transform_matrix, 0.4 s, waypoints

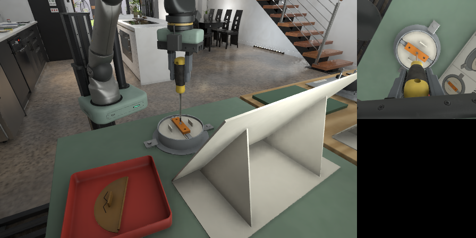R 602 15 210, 0 0 -100, 92 39 0, 33. Base. Camera 981 -338 388, -63 57 -52, 68 74 -1
matrix: -0.390 0.921 -0.003 0.602 0.921 0.390 0.000 0.015 0.001 -0.002 -1.000 0.210; gripper: 0.033
base: 0.000 0.000 0.000

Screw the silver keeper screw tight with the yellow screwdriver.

matrix: -0.976 0.218 0.000 0.602 0.218 0.976 0.000 0.015 0.000 0.000 -1.000 0.210; gripper: 0.023
